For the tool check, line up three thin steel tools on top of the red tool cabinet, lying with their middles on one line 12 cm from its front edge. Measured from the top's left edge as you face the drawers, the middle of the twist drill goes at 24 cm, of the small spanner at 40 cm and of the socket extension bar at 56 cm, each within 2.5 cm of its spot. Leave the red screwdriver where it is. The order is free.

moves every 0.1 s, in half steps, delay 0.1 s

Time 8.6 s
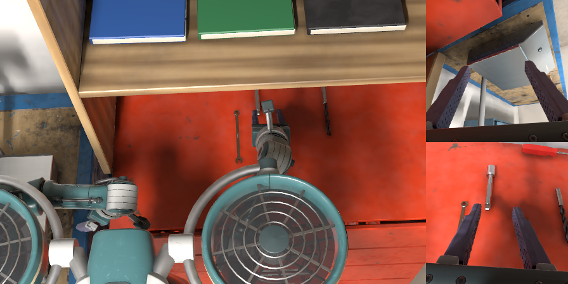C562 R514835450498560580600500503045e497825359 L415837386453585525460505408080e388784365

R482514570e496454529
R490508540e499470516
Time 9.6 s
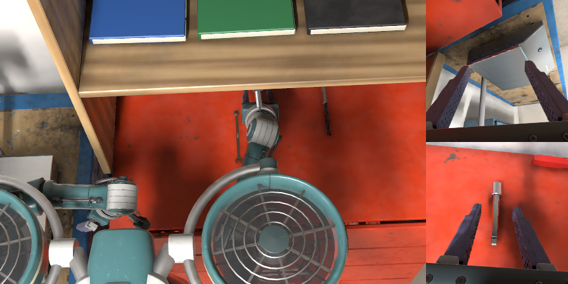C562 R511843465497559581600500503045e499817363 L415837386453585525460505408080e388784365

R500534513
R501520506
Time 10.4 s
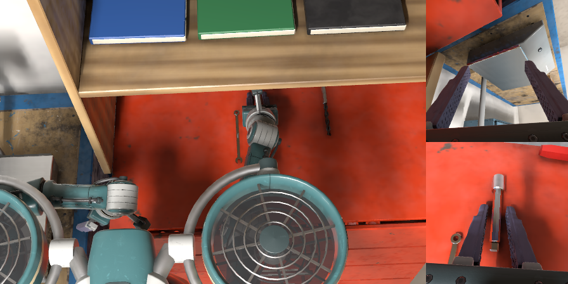C562 R511850467497558581600500504018e501816364 L415837386453585525460505408080e388784365

hold
R502490499
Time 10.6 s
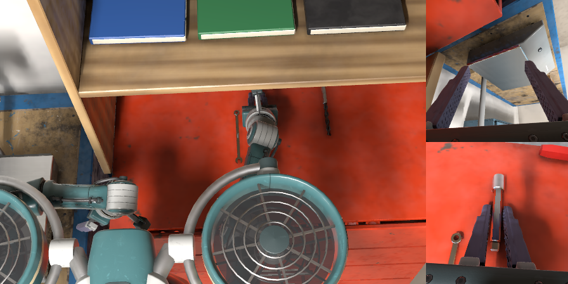C562 R511850467497558581600500504017e501816364 L415837386453585525460505408080e388784365

R503472496
R506452495500500500500
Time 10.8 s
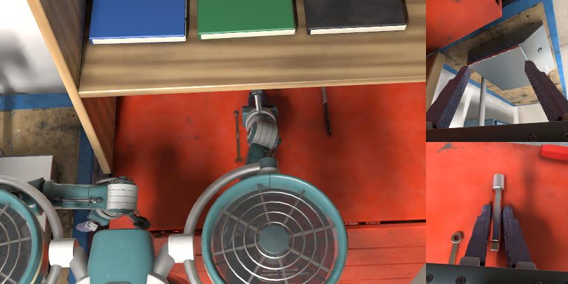C562 R511849467497559581600500504017e500816364 L415837385453585525460505408080e388784365

R506440495
R506448495
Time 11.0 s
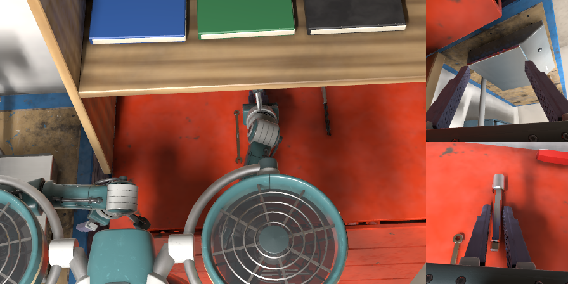C562 R511844466497559581600500504017e500816364 L415837385453585525460505408080e388784365

R504470498
hold
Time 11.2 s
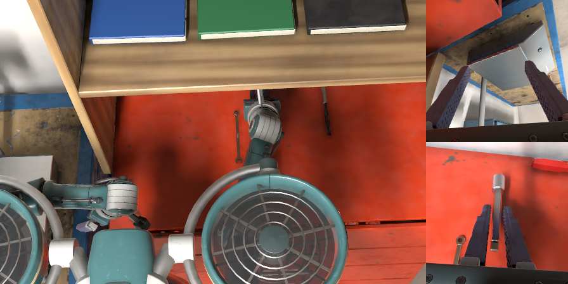C562 R512839465497559581600500504017e499815365 L415837386453585525460505408080e388784365

hold
hold
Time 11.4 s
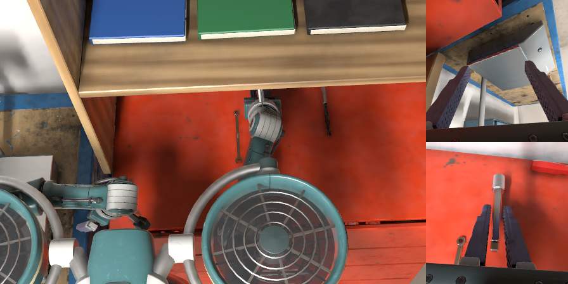C562 R512838466497559581600500504017e499815365 L415837385453585525460505408080e388784365

hold
R521498479
R541498456
